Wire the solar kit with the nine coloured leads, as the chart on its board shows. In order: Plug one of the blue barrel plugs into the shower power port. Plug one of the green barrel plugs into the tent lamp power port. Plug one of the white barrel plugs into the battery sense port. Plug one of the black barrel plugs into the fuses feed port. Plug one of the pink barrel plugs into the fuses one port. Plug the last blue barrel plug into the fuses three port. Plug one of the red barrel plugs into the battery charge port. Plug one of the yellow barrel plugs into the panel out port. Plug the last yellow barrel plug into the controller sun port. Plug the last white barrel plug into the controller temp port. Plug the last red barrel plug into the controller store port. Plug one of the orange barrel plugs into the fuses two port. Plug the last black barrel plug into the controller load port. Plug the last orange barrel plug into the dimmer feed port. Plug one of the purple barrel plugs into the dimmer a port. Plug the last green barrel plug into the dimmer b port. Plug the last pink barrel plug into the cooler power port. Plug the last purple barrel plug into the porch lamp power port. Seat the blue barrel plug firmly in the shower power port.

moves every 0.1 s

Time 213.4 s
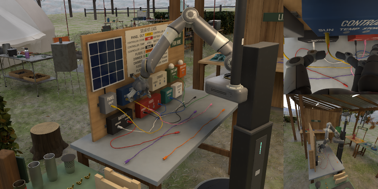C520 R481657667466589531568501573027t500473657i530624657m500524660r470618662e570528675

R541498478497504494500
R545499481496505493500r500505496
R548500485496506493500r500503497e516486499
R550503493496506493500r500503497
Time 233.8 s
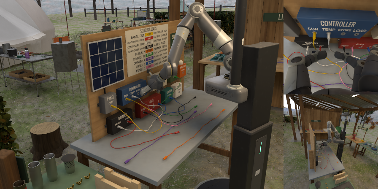C520 R496649675443569546563500578020t500477658i530624658m500521660r470618663e581522682

R522508482487500485500r500505496
R523510482487500485500r500504496
R522511482488500486500
R520510483490500488500r500503497e504503510
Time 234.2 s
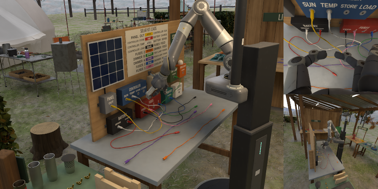C520 R508654665463588530563500578020t500477658i530623658m500521660r470621660e587518683

R517509486492500490500
R513507490494500493500r500503497
R509505493496500495500r500503497
R505503496
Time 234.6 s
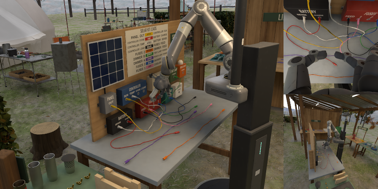C520 R515657660473594522563500578020t500477658i530623658m500521660r470620661e587520686

R502501499499500499500r500503497
hold
Rr500503497
Rr500503497
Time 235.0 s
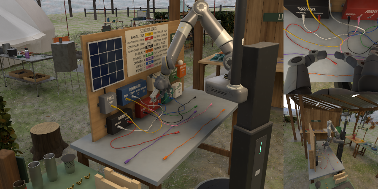C520 R515657660474594521563500578020t500477658i530623658m500521660r470618662e587520686

R500501500r500503497
R501502499500500499500r500503497
R503504499r500503497e497498493
R505506499500499498500e496495487
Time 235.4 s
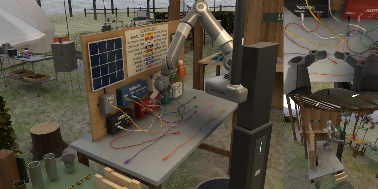C520 R516658660474594521563499578020t500477658i530623658m500521660r470616664e587520685

R506506498500499497500r500505496e496495486
R506506499501500497500r500506495e495496484
R505507500501500497500e495495481
R505506499r500505496e495494479
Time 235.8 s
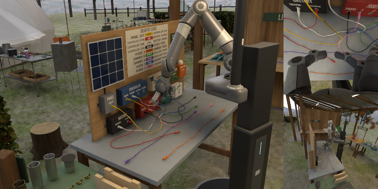C520 R519662659479595522562496578020t500477658i530623658m500521660r470619662e584518678

R504504499500500498500r500505496e496493478
R504503500r500505496e497493477
R501501501r500503497e499493477
R499499501e501493477
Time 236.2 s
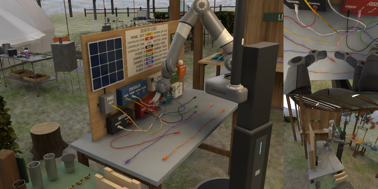C520 R520663659480596522562495578020t500477658i530623658m500521660r470623658e583515668

R498497501500500501500r500502498e502493478
R497495501500500502500e503493479
R496493501500501502500e504494481
R495493501500501502500e504495483
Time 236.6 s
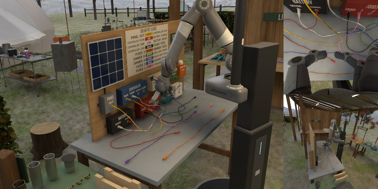C520 R518660660478595522563497578020t500477658i530623658m500521660r470625657e585512658

R494493501500500503500e504495486
R494493501500500503500e504496488
R496494500500501502500e503497491
R497495500e503498493
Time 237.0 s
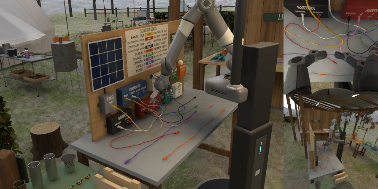C520 R515657660474594522563499578020t500477658i530623658m500521660r470625657e587510653

R498497501500500501500e502499496
hold
hold
hold
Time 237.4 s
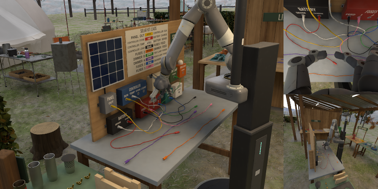C520 R515657660474594522563500578020t500477658i530623658m500521660r470625657e587509652

R503505498500502502500
R506509497500503504500
R506508497500504505500
R505505498500504506500
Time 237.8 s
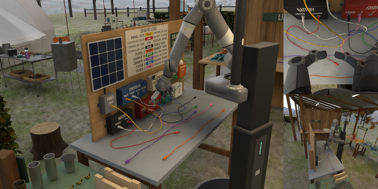C520 R517660659469592523567504574020t500477658i530623658m500521660r470625657e586510647

R504503498500504506500
R504503498499505506500
R504504499499505505500
R504505499500506506500
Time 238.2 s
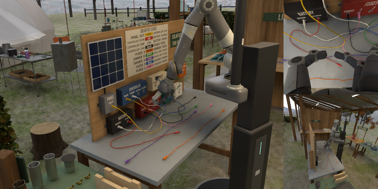C520 R519662658463590524571511569020t500477658i530623658m500521660r470625657e586510640

R505505498500507507500e495503512
R504505497499508508500e493503518
R505506498499509509500e491506514
R506509496499512510500e487509507
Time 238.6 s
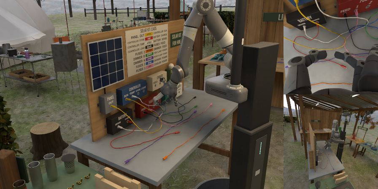C520 R521665657456585528578521559020t500477658i530623658m500521660r470625657e583512645

R507510495499514510500
R507510495499515510500
R508510495500517509500
R508511495500517508500
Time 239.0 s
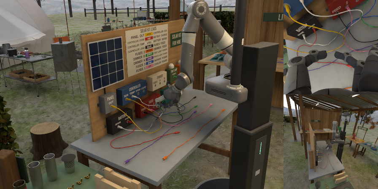C520 R524669655452579539586533539020t500477658i530623658m500521660r470625657e575517643

R507511495501517506500
R507510495501518505500
R507510495501518504500
R506510495501518502500
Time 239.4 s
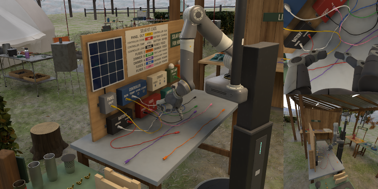C520 R527674654459575552591540515020t500477658i530623658m500521660r470625657e568524634

R506510496500519501500
R506510496500519501500
R506510496501518500500
R505509496501518499500
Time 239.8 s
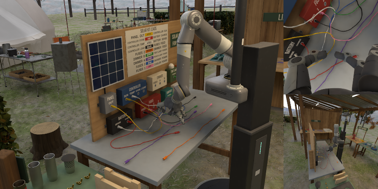C520 R530678652474574562591540489020t500477658i530623658m500521660r470625657e564530628

R505509497500518499500
R505510497499518499500
R505510496499519499500
R505509496498518498500
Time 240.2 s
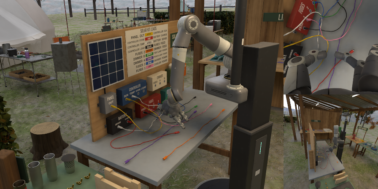C520 R533682650494575565584539463020t500477658i530623658m500521660r470625657e560536627

R505509497497518498500e489511511
R505510498496518498500e489511515
R505510498495517498500
R505510498494517498500
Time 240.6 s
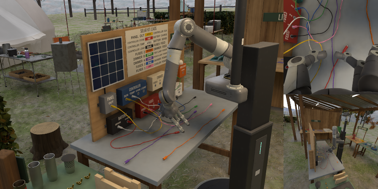C520 R535686649511579561574534442020t500477658i530623658m500521660r470625657e555540632

R506510498493517498500
R505510499492516497500
R505509499490516497500
R505509499489515498500
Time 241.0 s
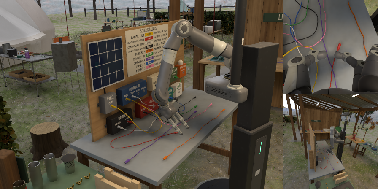C520 R538691648528584546558523422020t500477658i530623658m500521660r470625657e552543642

R505510499488514498500e497509545
R505511500488514498500e498514558
R505510501487513498500e502517562
R505510500486512498500e506520563
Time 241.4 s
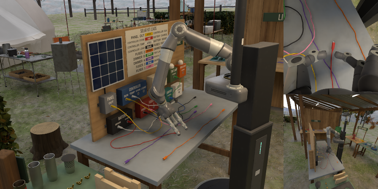C520 R541696647540590520538503408020t500477658i530623658m500521660r470625657e552549664

R505511499487511498500e508524559
R504513500489508498500e506523543
R504514500493505499500e503518525
R502513499
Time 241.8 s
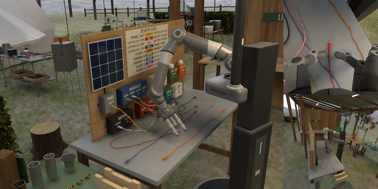C520 R542702646543590503528490405020t500477658i530623658m500521660r470625657e554558683

R501509500
hold
hold
R500500500
hold
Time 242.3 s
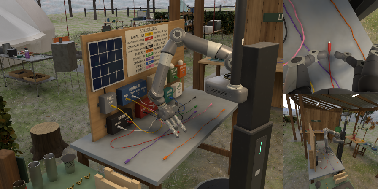C520 R542703646543590503528490405020t500477658i530623658m500521660r470625657e553560683

hold
hold
hold
R501503500
R502508500499499500500
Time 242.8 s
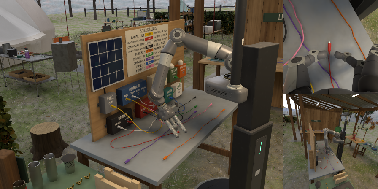C520 R542704646543590503528490405020t500477658i530623658m500521660r470625657e553560683

R503512500
R503514500500499500500
R502513499500499500500
R501511499
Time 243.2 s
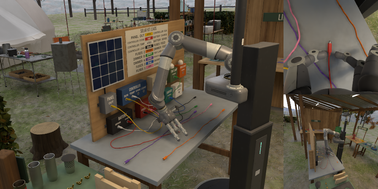C520 R543710646543590503530489405020t500477658i530623658m500521660r470625657e551565683

R501508500
R500505501
R500503500
hold
hold
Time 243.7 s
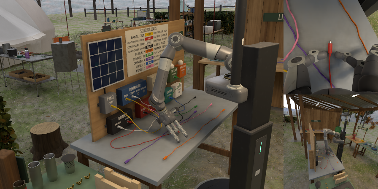C520 R544712646543590503530489405020t500477658i530623658m500521660r470625657e550566683

Rt500504500m500496500
Rm500495500
Rt500504500m500495500
Rt500503501m500495500
Rt500503501m500495500
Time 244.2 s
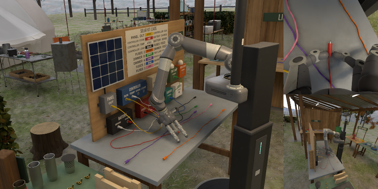C520 R544712646543590503530489405011t500481657i530623658m500516660r470625657e550567683

Rm500495500
Rt500504500m500495500
Rt500501500m500495500
Rt500504497i500499500m500492495r500497502
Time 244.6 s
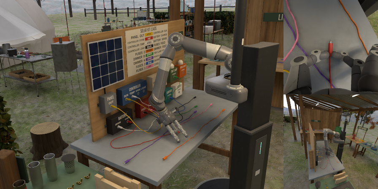C520 R544712646543590503530489405006t500483658i530623658m500512661r470625657e550566683

Rt500508494i500496503m500485490r500493506
Rt500513492i500493506m500479485r500493506
R500501500i500493505r500492506
Rt500514492i500494504m500478485r500492506
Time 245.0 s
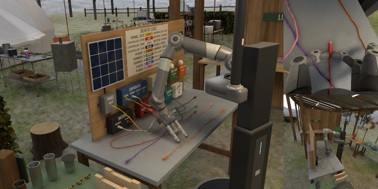C520 R544712646543590503530489405005t500483658i530615666m500512661r470618663e550567683

R500502500i500495504r500492506
Ri500492505r500492505
hold
Ri500495503r500492505
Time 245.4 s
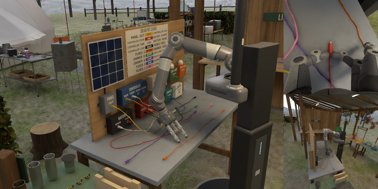C520 R544712646543590503530489405005t500483658i530606671m500512661r470613666e550567683

R501501500i500495502r500492505
hold
R500501501i500495502r500492505
Ri500494503r500492505
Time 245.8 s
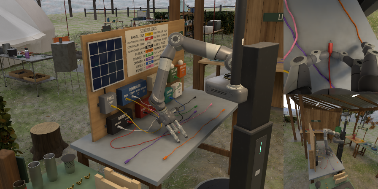C520 R544712646543590502530488405005t500483658i530601673m500512661r470612667e550567683

hold
hold
R501495501
R501487501501499500500i500498501r500492505
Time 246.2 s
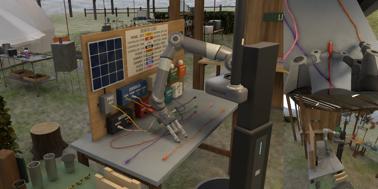C520 R544712646543590502530488405005t500483658i530596676m500512661r470610668e551566683

R500477501502495500500r500492505
R500468500502491500500t500511494i500497501m500482489r500492504
R500461499501487500500t500509495m500486491r500491504e510470494
R501458499501483500500t500510494i500499500m500484490r500493503e512469493
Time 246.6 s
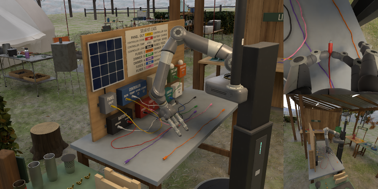C520 R544698646542590509542490410005t500483659i530593677m500512661r470598674e554555681

R501460499501482501500t500512493m500482488e512469490
R501462499502482501500t500513492m500480487e513470489
R500464499502481500500t500514491i500501500m500478485
R500465500501481500500
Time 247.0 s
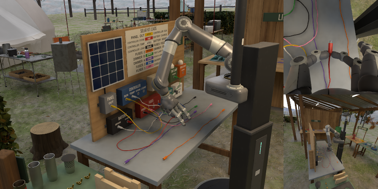C520 R544681646535591522566493425005t500483659i530594677m500512661r470595676e560541677

R500466500501482500500
R500468501502482500500
R498469503502481500500
R496470505501482501500e518480498
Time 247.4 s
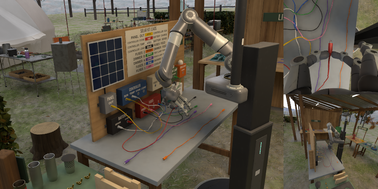C520 R543666647526591533585495447005t500483659i530594677m500512661r470595676e568529673

R494471508501482501500e519482501
R492473510502482500500e518484500
R489477512502482500500
R486481515501482501500
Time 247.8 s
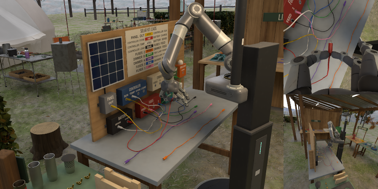C520 R539654651515590541596497473005t500483659i530594677m500512661r470595676e577522674

R484485519501482501500
R483488521501481501500
R482492521501481501500e511498514
R481495522502482501500e509501517
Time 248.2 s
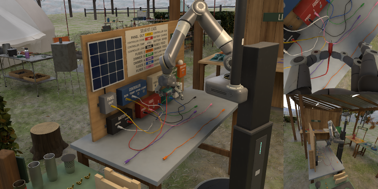C520 R531649660501590544600498502005t500483659i530594677m500512661r470595676e583519679

R480498523502482502500
R480501523501482502500
R480502523501482501500
R479503525501481501500e509509524
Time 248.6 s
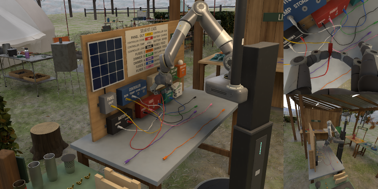C520 R521648670487589544595499530005t500483659i530594677m500512661r470595676e586521687

R477504525501481502500e509512527
R477505525501482502500e508513527
R476508526501482502500e507516528
R474511526501482502500e507520529
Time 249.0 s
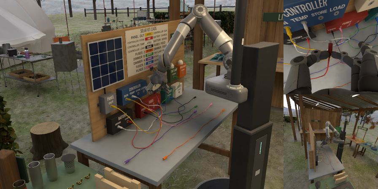C520 R512650680475588541585499553005t500483659i530594677m500512661r470595676e589527699

R474513525501483502500e505523528
R475514523501485501500e503524526
R478514519500489501500
R483513515500493501500
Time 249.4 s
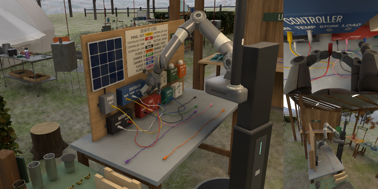C520 R499657691465587534569499573005t500483659i530594677m500512661r470595676e590537710

R488510510
R492507506
R495503503t500513492m500480487
Rt500510494i500498500m500485491r500498501
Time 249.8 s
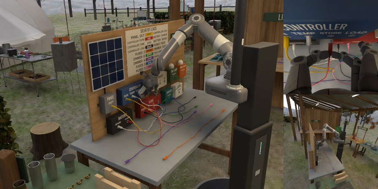C520 R495660694463587533567500575005t500483659i530594677m500512661r470595676e588541712

Rt500507496m500489494
R501500499i500499500r500499501
Ri500501500
Rr500501500
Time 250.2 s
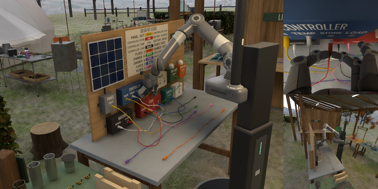C520 R495660694463587533567500575005t500483659i530593677m500512661r470594677e588541712

hold
hold
R497499503498500499500
R494498505497500499500
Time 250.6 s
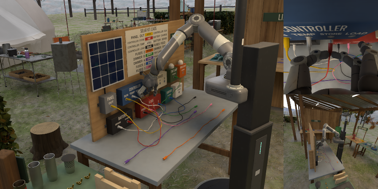C520 R494660695464588532567500574005t500483659i530594677m500511661r470594677e589541712

R494498505498500499500
R496499503
R497500502
R498500502
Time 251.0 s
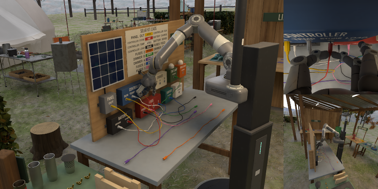C520 R492659696465588531567501575005t500483659i530594677m500511661r470594677e589542713

hold
Rt500508495i500501499m500488493
Rt500509495m500486492
Rt500511493m500484490
Rt500514492i500502499m500480487r500501499
R499499502t500518488m500473480
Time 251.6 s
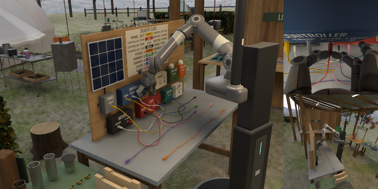C520 R492659696465588531567501575005t500483659i530594676m500512661r470594677e589542713

R500498504t500520487i500501500m500471479
R500498506m500470478
R500498507t500521486i500499501
R499499508
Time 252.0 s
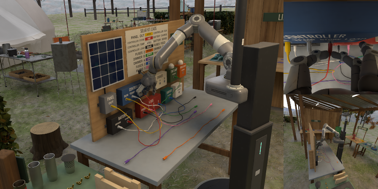C520 R492659697464588530566501575005t500483659i530596676m500511661r470595676e589542713

R498499509
hold
hold
R500501506e500503502
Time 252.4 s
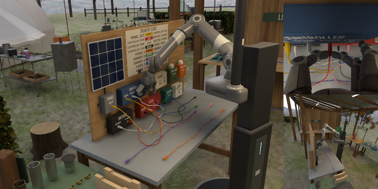C520 R492658697464588530566501575005t500483659i530595677m500511661r470595676e590542713

R501501505502501501500e500501502
R502501504505501505500e499498498
R502502504509501509500e497497495
R501502503510500511500e495499496
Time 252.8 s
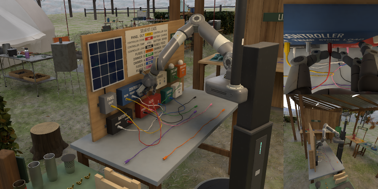C520 R492659698460585535566501575005t500483659i530595677m500511662r470595676e589542713

R501501503511500512500
R500501502511500512500
R499501502511499512500
R499501502510499512500e489516503
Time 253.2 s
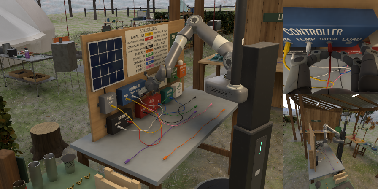C520 R492659698443567548565500576005t500483659i530595677m500512662r470595676e585544711

R499501502510499512500
R499501502511499512500
R498500502511499512500
R496500503507500508500
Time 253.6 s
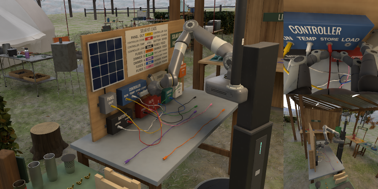C520 R492659698432548555563500578005t500483659i530595677m500512662r470595676e579552712

R494500505
R492499506
R491499508
R490499509
